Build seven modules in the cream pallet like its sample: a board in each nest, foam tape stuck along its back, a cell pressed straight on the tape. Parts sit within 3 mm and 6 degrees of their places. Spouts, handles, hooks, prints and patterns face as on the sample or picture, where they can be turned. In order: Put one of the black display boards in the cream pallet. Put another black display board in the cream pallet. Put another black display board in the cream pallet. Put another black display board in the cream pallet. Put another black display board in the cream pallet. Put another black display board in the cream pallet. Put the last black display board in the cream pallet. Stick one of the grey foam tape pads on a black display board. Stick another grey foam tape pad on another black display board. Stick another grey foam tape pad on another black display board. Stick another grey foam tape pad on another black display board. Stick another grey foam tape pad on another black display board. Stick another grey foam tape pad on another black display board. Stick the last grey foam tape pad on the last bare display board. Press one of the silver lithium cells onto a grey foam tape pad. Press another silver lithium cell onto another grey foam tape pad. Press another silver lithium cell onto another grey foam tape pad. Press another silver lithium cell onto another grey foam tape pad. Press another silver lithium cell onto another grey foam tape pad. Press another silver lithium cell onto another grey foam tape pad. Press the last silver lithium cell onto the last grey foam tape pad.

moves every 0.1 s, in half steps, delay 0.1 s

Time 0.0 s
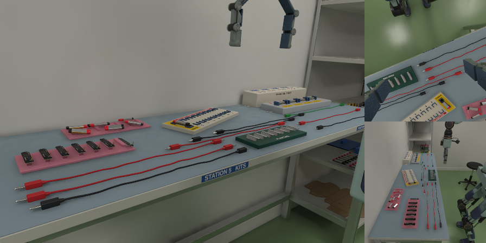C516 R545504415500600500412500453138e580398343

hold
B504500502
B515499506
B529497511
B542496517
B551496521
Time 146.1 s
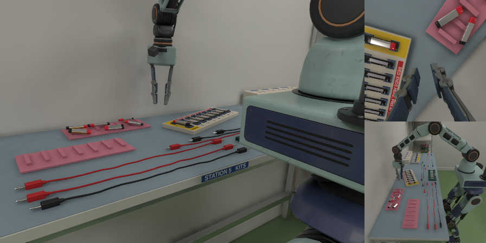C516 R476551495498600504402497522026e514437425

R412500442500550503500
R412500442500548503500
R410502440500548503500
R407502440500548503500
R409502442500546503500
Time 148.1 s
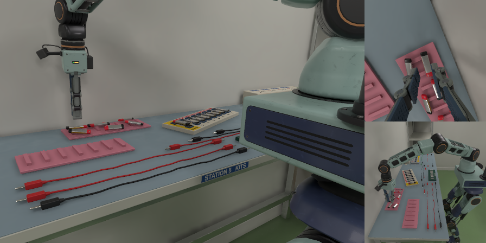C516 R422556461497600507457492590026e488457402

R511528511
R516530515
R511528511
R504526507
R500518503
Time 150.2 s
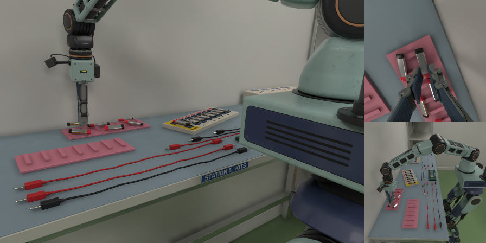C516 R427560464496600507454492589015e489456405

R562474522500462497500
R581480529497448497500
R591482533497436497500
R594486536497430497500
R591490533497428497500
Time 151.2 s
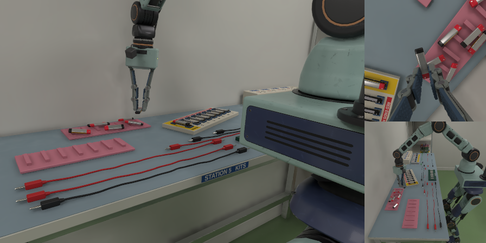C516 R473553481496600499401496490015e517432422

R589500534499426501500
R592502534497428503500
R589504534497432503500
R582508530497442503500
R572508526500452503500
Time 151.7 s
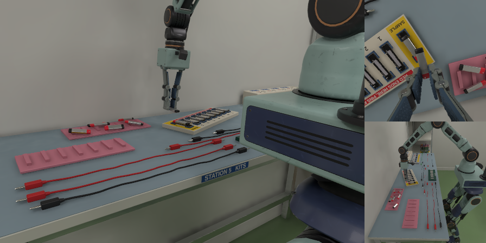C516 R497554489496600494426493433015e534430433

R557510519501464501500
R541512515501474501500
R524516510500484500500
R509514503
Re492504500
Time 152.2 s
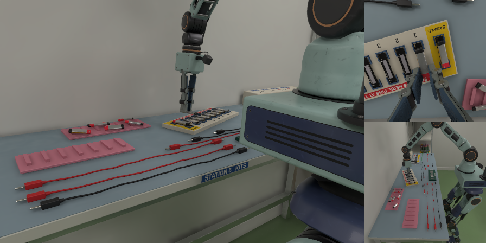C516 R507558493496600493443492419015e540431437

R499502499500500500500
hold
hold
R500504503
R499510501
R499518501
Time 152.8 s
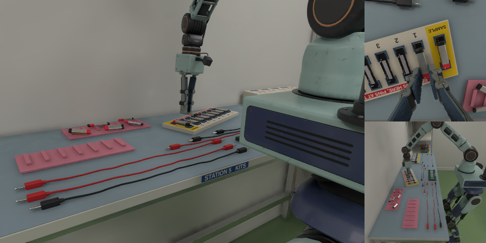C516 R507558493496600493443492418015e539432438

R499522501
R499520501
R499514501
R500510500
R500506500
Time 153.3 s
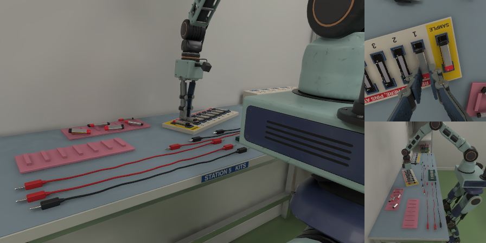C516 R506563493496600493443492418015e538434439

hold
R500500500500500500511
hold
hold
hold
hold
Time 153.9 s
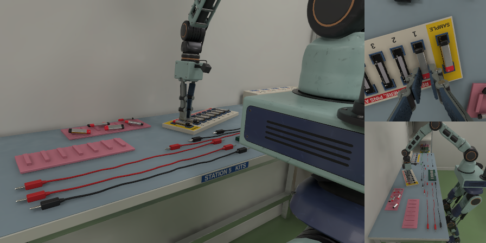C516 R506563493496600493443492418025e538435439

hold
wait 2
R500498500
R500486500
R501476499
R506482494504500499500
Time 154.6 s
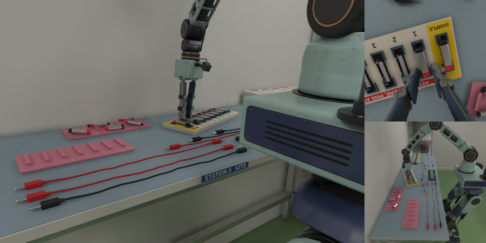C516 R506561493496600493443492418026e539433438

R511494491507500496473
R514500489508498494500
R511502489508500494500
R508504494
R503506497
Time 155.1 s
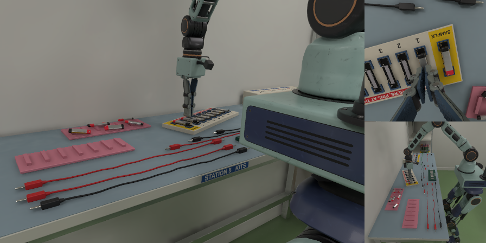C516 R509560491499600500443500418000e537429434

R500510500
R500514500
R499512501
R500510500
hold
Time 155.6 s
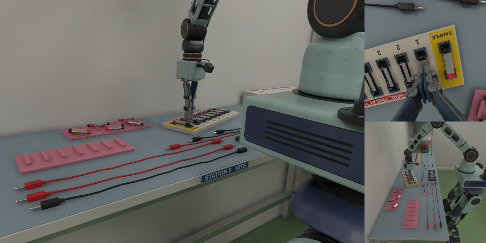C516 R509562491500600500443500418000e537430435

hold
R500502500
R497492500
R489478497500498500500
R474468492500494500526
R452470486500484500500
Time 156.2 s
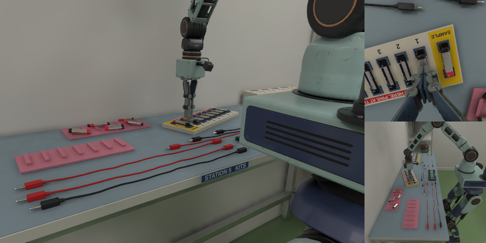C516 R507558490500600500444500417000e536428433

R432478481500474500500
R419486477501468499500
R418490475501466499500
R418492478500464500500
R422494480499464501500
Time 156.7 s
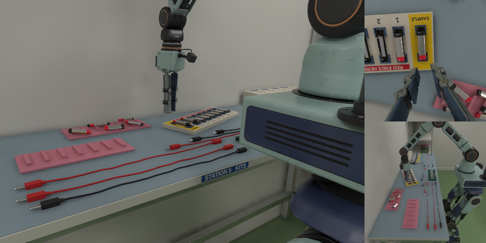C516 R486554484500600500471500404026e528430430

R425496480499464501500
R428498480500464500500
R425500477500462500500
R426500478501464501500
R428500480501464501500
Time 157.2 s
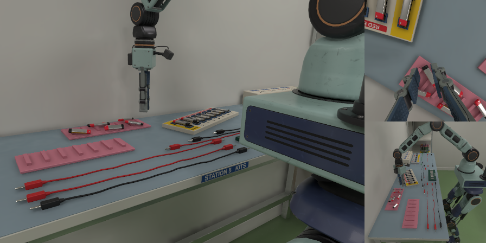C516 R465554479500600500505500400026e520436429

R425500480500464500500
R422504480499464501500
R421506478500466503500
R428506480501468501500
R430508480500472500500
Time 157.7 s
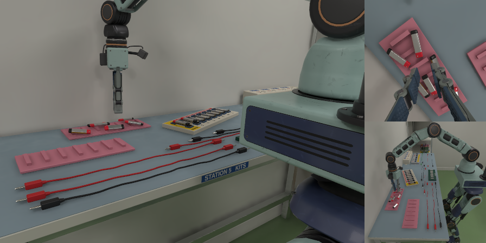C516 R446554474500600500534500406026e510447429

R440512484500478500500
R455514489501484501500
R474514492500490503500
R489514497
R497508500
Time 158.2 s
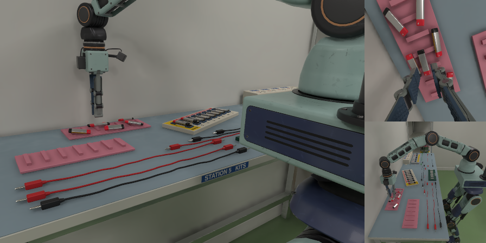C516 R434558470500600500549500413026e504456428

hold
R500500500
hold
R500502500
R500506500
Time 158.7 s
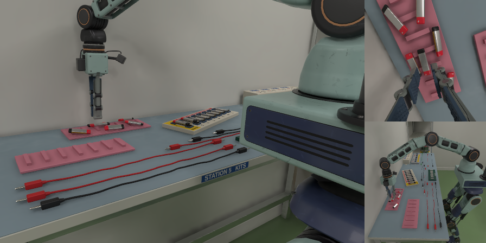C516 R434558471500600500549500413026e504456428

R500512500
R501520501
R503524500501498499500
R501520501
R499516499500500500500
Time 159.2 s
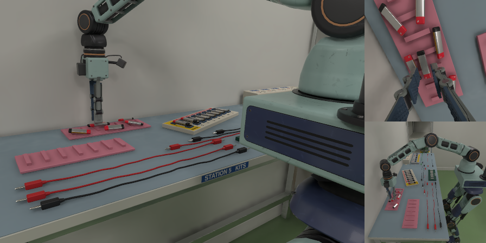C516 R434563471500600500550500413026e503459428

R500512500
hold
R500502500
R500500500500500500486
hold
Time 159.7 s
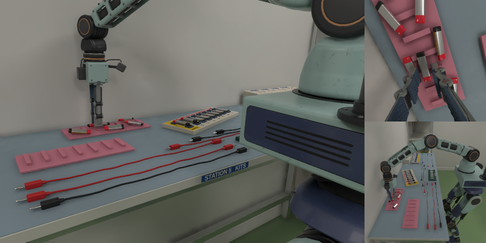C516 R434565471500600500549500413023e503460428

hold
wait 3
R500500500500500500495
R500494500
R501484501
R510472504500502500500
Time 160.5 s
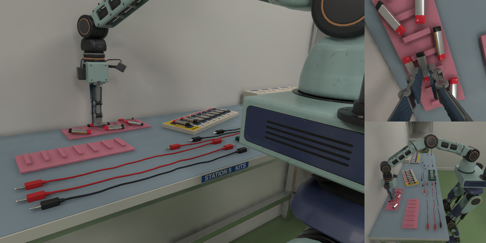C516 R434564471500600500549500413015e503458428

R524464510500506500500
R547464518500514500500
R570472526500524500500
R584480532499532499500
R589484534499536499500
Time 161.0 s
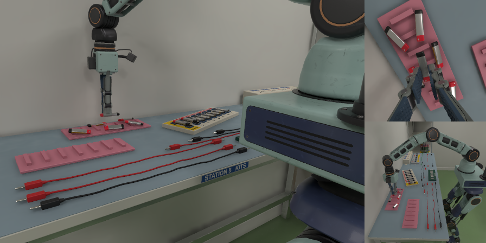C516 R449555476500600500534500406015e512445430

R587488534499536499500
R582492533500536500500
R580494530500536500500
R580496530499536499500
R580496530499538499500
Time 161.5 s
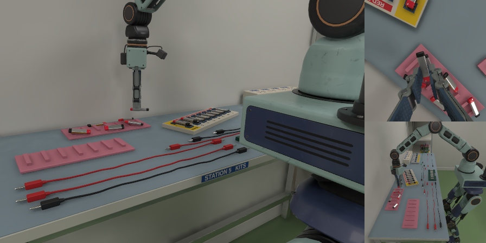C516 R470553484500600500503500400015e524435432

R577500530500536497500
R578498532501536499500
R580500530500536500500
R584502532500536500500
R584506532499536499500
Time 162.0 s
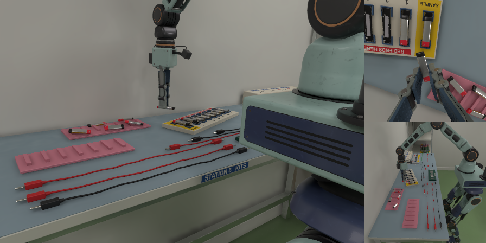C516 R494553493500600500466500406015e533431434

R581506532499532499500
R572506529501528499500
R561510523501522499500
R547514518500516500500
R527516512500508500500
